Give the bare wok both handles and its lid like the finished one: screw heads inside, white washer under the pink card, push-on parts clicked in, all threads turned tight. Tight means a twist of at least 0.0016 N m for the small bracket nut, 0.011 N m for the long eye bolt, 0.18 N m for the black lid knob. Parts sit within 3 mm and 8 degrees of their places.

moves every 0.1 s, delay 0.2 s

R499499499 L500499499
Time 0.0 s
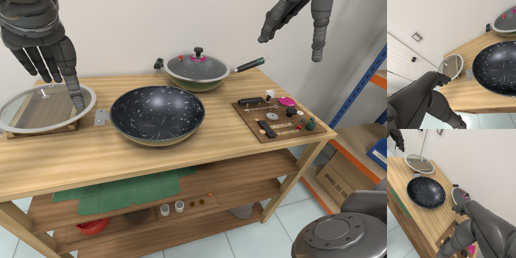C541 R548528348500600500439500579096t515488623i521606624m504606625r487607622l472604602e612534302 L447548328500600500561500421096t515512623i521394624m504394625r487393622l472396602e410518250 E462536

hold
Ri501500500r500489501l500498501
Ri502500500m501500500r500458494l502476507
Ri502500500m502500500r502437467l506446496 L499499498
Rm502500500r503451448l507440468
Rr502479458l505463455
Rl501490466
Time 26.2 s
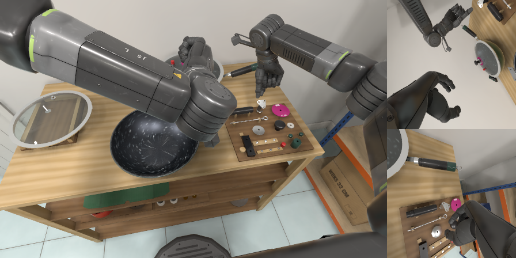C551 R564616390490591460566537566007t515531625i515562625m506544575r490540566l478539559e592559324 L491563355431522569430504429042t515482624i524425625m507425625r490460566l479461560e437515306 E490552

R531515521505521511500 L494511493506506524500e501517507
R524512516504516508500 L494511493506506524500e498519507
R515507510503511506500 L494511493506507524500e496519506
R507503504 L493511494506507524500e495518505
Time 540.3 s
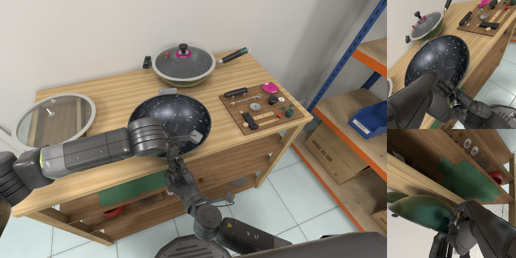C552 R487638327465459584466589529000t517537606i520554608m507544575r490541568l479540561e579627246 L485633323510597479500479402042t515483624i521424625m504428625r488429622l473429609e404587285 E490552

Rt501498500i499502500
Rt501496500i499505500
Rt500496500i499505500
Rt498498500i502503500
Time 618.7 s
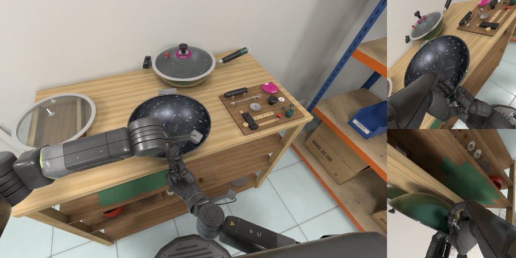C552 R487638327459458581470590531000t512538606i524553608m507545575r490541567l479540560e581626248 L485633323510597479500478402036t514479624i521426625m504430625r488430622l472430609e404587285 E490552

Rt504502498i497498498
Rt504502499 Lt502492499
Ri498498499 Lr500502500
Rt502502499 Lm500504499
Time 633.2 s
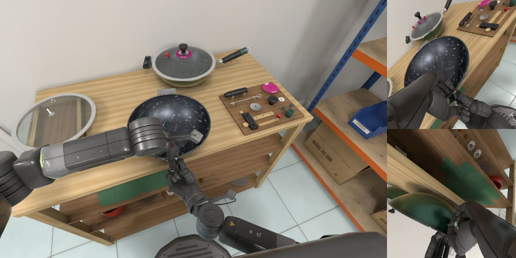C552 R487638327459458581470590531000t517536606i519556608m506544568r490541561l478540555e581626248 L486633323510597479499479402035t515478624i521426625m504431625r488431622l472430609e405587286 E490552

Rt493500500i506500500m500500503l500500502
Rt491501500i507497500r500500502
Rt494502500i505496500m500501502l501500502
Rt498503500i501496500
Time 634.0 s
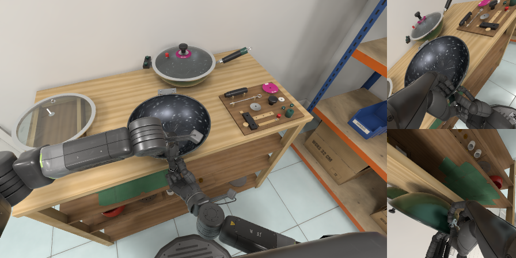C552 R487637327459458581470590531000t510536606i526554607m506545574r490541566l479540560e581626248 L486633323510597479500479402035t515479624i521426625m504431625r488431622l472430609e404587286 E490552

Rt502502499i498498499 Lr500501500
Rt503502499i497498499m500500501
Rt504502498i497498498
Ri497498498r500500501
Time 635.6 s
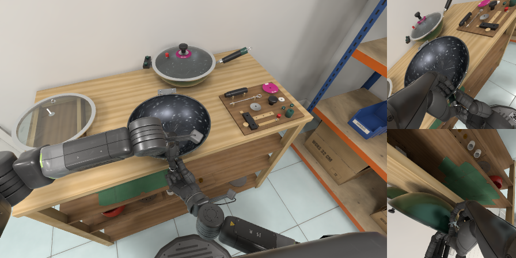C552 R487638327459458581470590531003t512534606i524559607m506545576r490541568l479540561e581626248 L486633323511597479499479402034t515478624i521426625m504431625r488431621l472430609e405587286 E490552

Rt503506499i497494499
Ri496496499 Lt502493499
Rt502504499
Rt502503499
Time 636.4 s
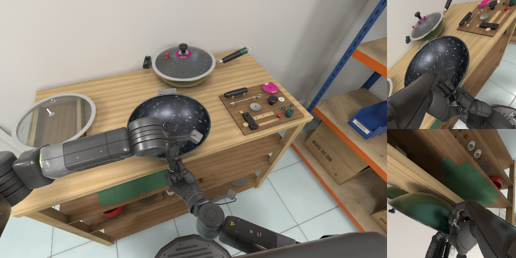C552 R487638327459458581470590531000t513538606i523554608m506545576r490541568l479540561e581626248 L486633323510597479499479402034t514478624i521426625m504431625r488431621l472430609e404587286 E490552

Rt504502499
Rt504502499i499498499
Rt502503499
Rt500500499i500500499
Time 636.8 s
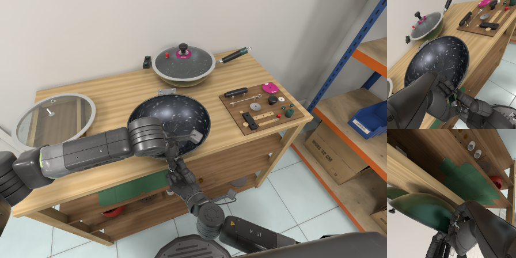C552 R487638327459458581470590531000t517536606i519555608m506545576r490541568l479540561e581626248 L485633323510597479499479402034t514478624i521427625m504431625r488431621l472430609e404587285 E490552

Rt500498500i499504500
Rt500496500i499505500
hold
hold
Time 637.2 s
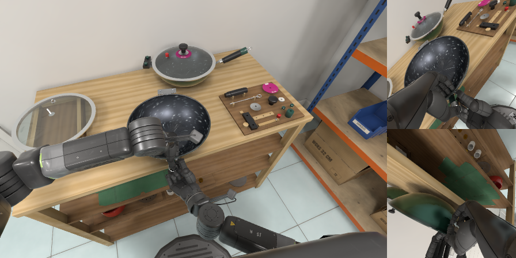C552 R487638327458458581470590531000t519536605i519556607m506545576r490541568l479540561e581626248 L486633323510597479499479402034t515478624i521427625m504431625r488432621l472430609e404587286 E490552

Rt499499500i500502501
Rt499500500
Rt500500501i500501500
Rt500499501i500502501m500499499r500500499
Ri499502500r500499498l500499499
Rt499499500m500499499
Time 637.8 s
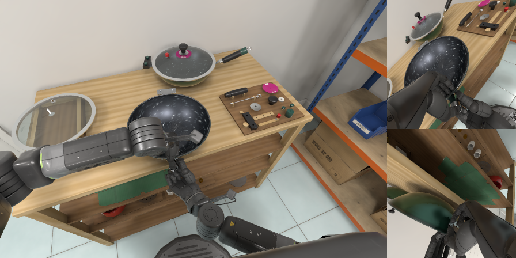C552 R487638327459458581470590531005t518532606i519560607m506544575r490541567l479540561e581626248 L486633323511597479499479402034t515478624i521426625m504431625r488432621l472430609e404587286 E490552

Ri499502501
hold
hold
Ri499502501
hold
hold
hold
Lt500493499
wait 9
Ri500501501
hold
hold
hold
hold
hold
hold
hold
Li500504499
R500499500498501501500
R499499500497502502500i499500500
R499499500497502502500
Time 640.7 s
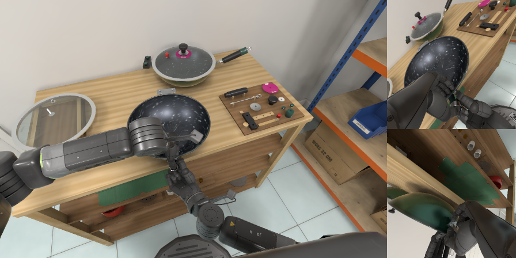C552 R487638327459458581470590531006t517532606i518562608m506544575r490540566l478539560e581626248 L486633323511597479499479402034t515478624i521426625m504431625r488431621l472430609e405587286 E490552

R499499500497502502500
R499499500497502502500
R499499500498502502500
R500500500498501501500
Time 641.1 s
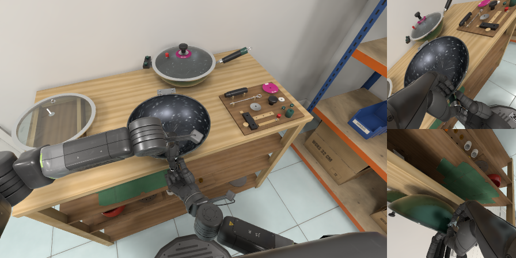C552 R487638327463461584468591528006t517532606i518562608m506544575r490540566l478539560e579627247 L486633323511597479499479402034t515478624i521427625m504431625r488432621l472430609e405587286 E490552

hold
Lt499493500
hold
R500499500i500499500 Lt499493499
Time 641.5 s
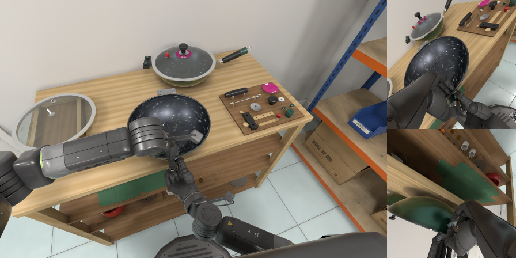C552 R487638327464463586467591526006t517532606i518562608m506544575r490540566l478539560e579627247 L486633323511597479499479402034t515478624i521427625m504431625r488432621l472430609e405587286 E490552

hold
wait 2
Lr499501500
Rt500504500i501495500
Rt500505500
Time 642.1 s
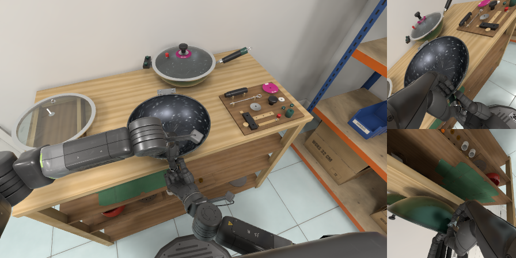C552 R487638327464463585467591526006t517532606i518562608m506544574r490540566l478539560e579627247 L486633323511597479499479402034t515478624i521427625m504431625r488431621l472430609e405587286 E490552

Ri500495500 Lr500502500
Ri500495500
Rt500497500i500495500
Rt500498499i500499499
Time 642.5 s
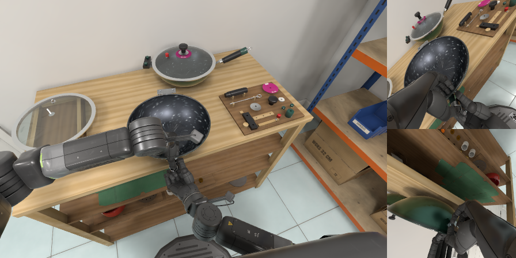C552 R487638327464463585467591526000t517536607i519557608m506544574r490540566l478539560e579627247 L486633323511597479499479402034t515478624i521427625m504431625r487431622l472430609e405587286 E490552

Rt500500499i500498498m500500498r500500498l501500498
Rm500500497r500500497l501500497
Rt500502499m500500497r500500497
Rm500500497r500501498l500500498
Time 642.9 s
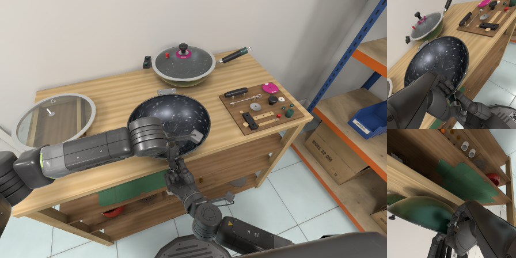C552 R487638327464463585467591526000t517535606i519555608m506544573r490540565l479539559e579627247 L486633323511597479499479402034t515478624i521427625m504431625r487432622l472430609e405587286 E490552

Rm500500497r500501498l500501498
hold
Rr500501498
Rm500500499
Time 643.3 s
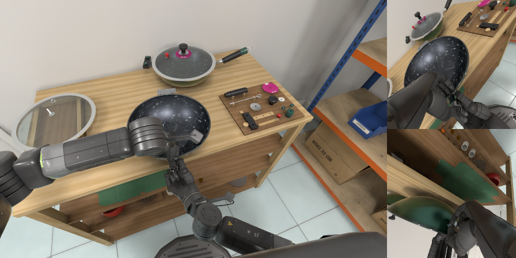C552 R487638327464463585467591526000t517535605i519555608m506544570r490541562l479540556e579627247 L486633323511597479499479402034t515478624i521427625m504431625r487432622l472430609e405587286 E490552

hold
Rt500501500
hold
Lr501502499
hold
Ri500497499
Li500503500r500501500
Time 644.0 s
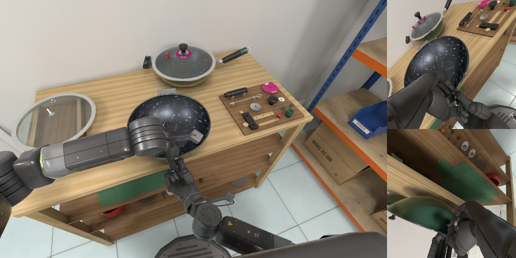C552 R487638327464463585467591526000t517535606i519555608m507544568r490541560l479540555e579627247 L486633323510597479499479402034t515478624i521427625m504431625r487432622l472430609e405587286 E490552

hold
hold
hold
hold
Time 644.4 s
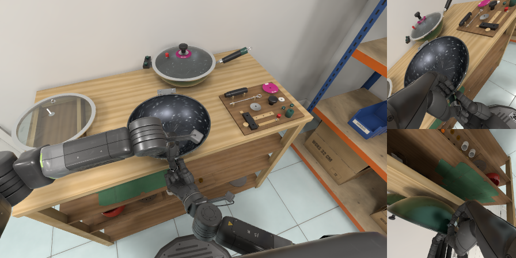C552 R487638327464463585467591526000t517535606i519555608m507544568r490541560l479540555e579627247 L486633323511597479499479402034t515478624i521426625m504431625r488432621l472430609e405587286 E490552

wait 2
Rt500503499
Rt500500499i500502499m500500502r500500502l500500501
Rt500498500i500505500m500500503l500500502
Rt499498500i502504500m500500503r500500503l500500503
Rt496498500i505502500m500500503
Rt492500500i507498500r500500502l500500502
Rt492501500i507497500m500500502r500500502
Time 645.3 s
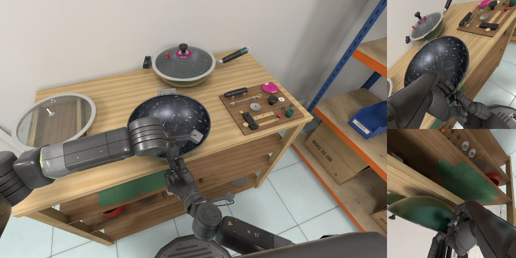C552 R487638327464462585467591526003t516534605i521559608m507544572r490541564l478540558e579627247 L486633323511597479499479402034t515478624i521426625m504431625r488432621l472430609e405587286 E490552

Rt495502500i503496500
Rt499504500i500496500m500501501l501500501
Rt502505499i497495499m500501501r500500501
Rt502506499i496495499
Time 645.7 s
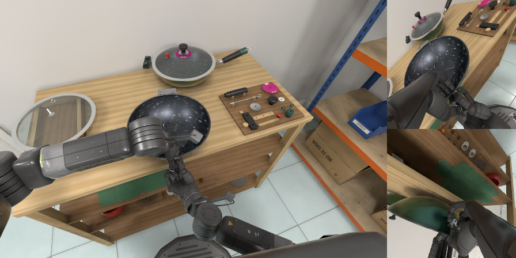C552 R487638327464463585467591526000t510535606i527556608m507544574r490541565l478540559e579627247 L486633323510597479500479402034t514478624i521427625m504431625r487431621l472430609e404587286 E490552

Rt502504499m500500501l500500501
Rt502502500r500500501
Rt503502499i498499499
Rt503501499
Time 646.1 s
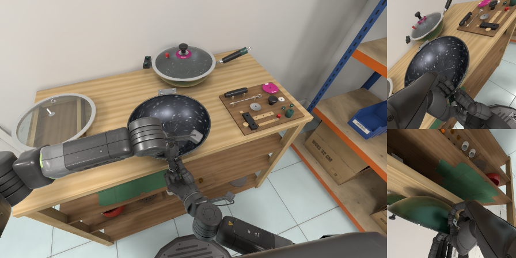C552 R487638327464463585467591526000t512538606i524552608m507544575r490541566l479540560e579627247 L486633323510597479500479402034t514478624i521427625m504431625r487431621l472430609e404587286 E490552

Rt503501499i497499499
Rt504502499m500500501
Rt504502499i497498499
Rt504503498
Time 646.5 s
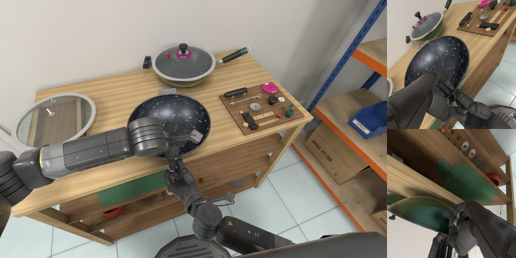C552 R487638327464463586467591526000t515536606i521554609m507544575r490541567l479540561e579627247 L485633323510597479500479402034t514478624i521427625m504431625r487431621l472430609e404587286 E490552

Lt501493499
Rt501499499i500502499
Rt500497499i499505499
Rt499497500i500505500
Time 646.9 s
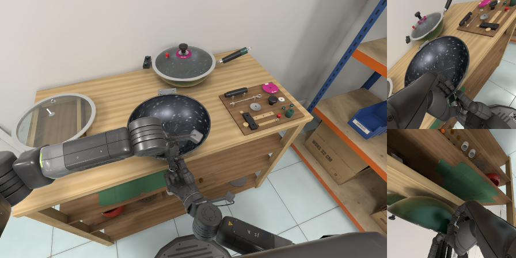C552 R487638327464463585467591526000t519536606i519555609m507544576r490541567l479540561e579627247 L486633323510597479500479402034t514478624i521427625m504431625r487431621l472430609e404587286 E490552

Rt496498500i503503500
Rt493500500i507500500
Rt491501500i508497500
Rt493502501i505496500
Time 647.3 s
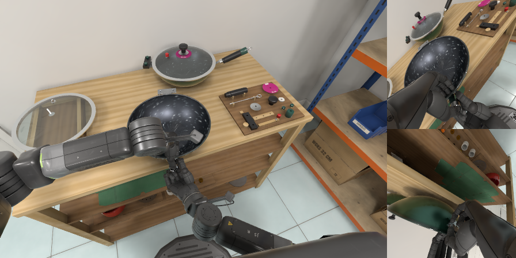C552 R486638327464463585467591526004t516533605i520559608m507544576r490541567l479540561e579627247 L486633323511597479499479402034t515478624i521426625m504431625r488431621l472430609e405587286 E490552

Rt497503501i501496500
Rt501505500i498495499
Rt503506499i497494499
Rt503504499i497496499
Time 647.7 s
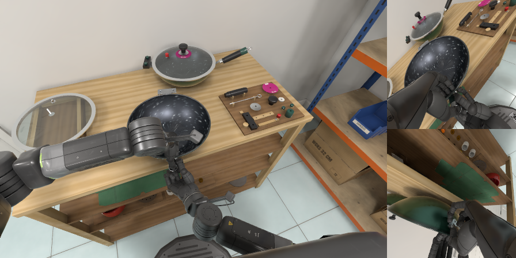C552 R487638327464463585467591526000t510535606i526555608m507544576r490541567l479540561e579627247 L485633323510597479500479402034t514478624i521427625m504431625r487431622l472430609e404587286 E490552

hold
Rt502502499i498499499
Rt503502499i498499499
Ri497499499
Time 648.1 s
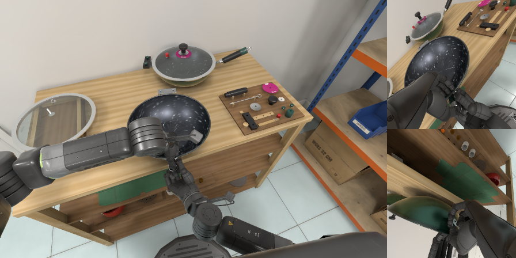C552 R487638327464463585467591526000t512538606i524552608m507544576r490541567l479540561e579627247 L486633323510597479500479402034t514478624i521427625m504431625r487431622l472430609e404587286 E490552

Rt504502499l500500501
Rt504502498i497498498
Rt504502498
hold
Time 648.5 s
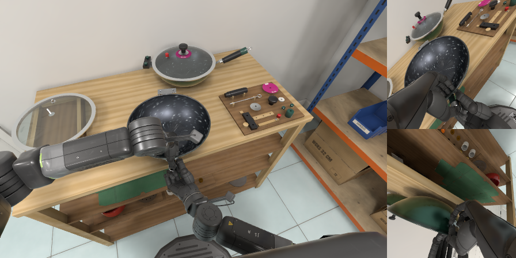C552 R487638327464463585467591526000t515537606i521554609m507544576r490541567l479540561e579627247 L485633323510597479500479402034t514478624i521426625m504431625r487431622l472430609e404587286 E490552

Ri500498498
Rt501500499i500501499
Rt501498500i500504500
Rt500497500i499505500
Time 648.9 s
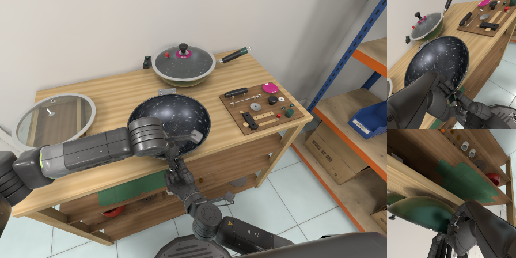C552 R487638327464463585467591526000t518536605i519555608m507544576r490541567l479540562e579627247 L486633323510597479499479402034t515478624i521426625m504431625r487431622l472430609e404587286 E490552

hold
Ri500502500
hold
Rt499500500
Rt500500501
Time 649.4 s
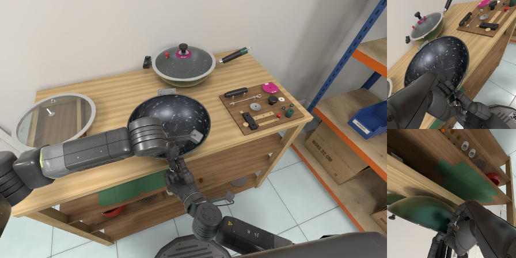C552 R487638327464463585467591526004t518533605i518560608m507544576r490541567l479540562e579627247 L486633323511597479499479402034t515478624i521426625m504431625r488431621l472430609e405587286 E490552

Rt499499501i499502500m500499499r500499499l500499499
Rt500499501
hold
Rl500500499
hold
Rt500505500i501495500
hold
Ri501495500
Rt500497500i500495500
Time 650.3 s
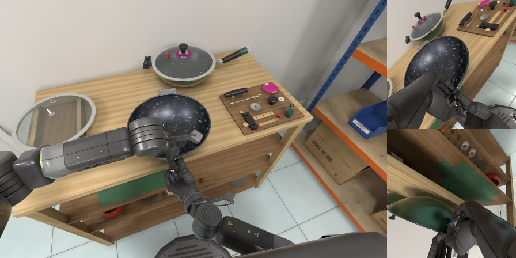C552 R487638327464463585467591526002t518535606i518559608m507543575r490540566l478539560e579627247 L486633323511597479499479402034t515478624i521426625m504431625r488431621l472430609e405587286 E490552

Ri500495500
Rt500498500i500499500
Rt500502499i500499499m500500498r500500498l501500498
Rm500500497r500500497
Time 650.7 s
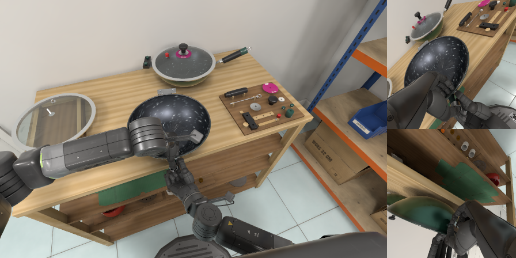C552 R487638327464463585467591526001t518533607i519554608m507543575r490540566l478539560e579627247 L486633323511597479499479402034t515478624i521426625m504431625r488431621l472430609e405587286 E490552

Rt500503499i500498499m500500497l500500497
Rm500500497r500500497
Rm500500497l500500498
Rr499501498
